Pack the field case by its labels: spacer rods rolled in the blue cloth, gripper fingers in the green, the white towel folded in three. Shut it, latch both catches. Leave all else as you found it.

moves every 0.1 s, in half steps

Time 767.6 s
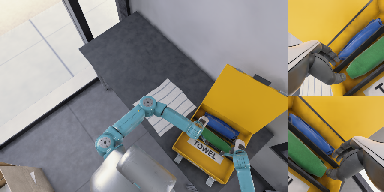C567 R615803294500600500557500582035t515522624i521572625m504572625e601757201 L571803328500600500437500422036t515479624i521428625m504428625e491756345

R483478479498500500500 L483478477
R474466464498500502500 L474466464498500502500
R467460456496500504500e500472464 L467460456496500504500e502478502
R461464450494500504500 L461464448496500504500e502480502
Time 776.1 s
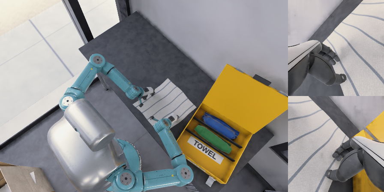C567 R528826343500600500577499564040t515519624i521574625m504574625e533771257 L492826389500600500419500441040t515481624i521426625m504426625e415753415

R500512500 L498514500498500500500
R500512500 L498512500
R500512498500500502500 L500510500
R500508498 L500508500
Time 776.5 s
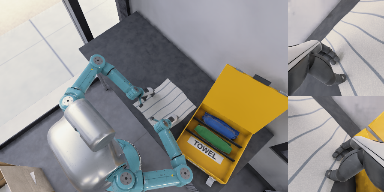C567 R528829342500600500577500564040t515519624i521574625m504574625e532773257 L492829389500600499419500441040t515481624i521426625m504426625e415755415

hold
hold
hold
R500502500
R500504500 L500504500
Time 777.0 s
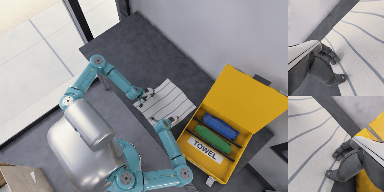C567 R528830342500600500577500564040t515519624i521574625m504574625e532773256 L492829389500600499419500441040t515481624i521426625m504426625e415755415

R500506500 L500506500
R500506500 L500506500
R500506500 L500506500
R500508500
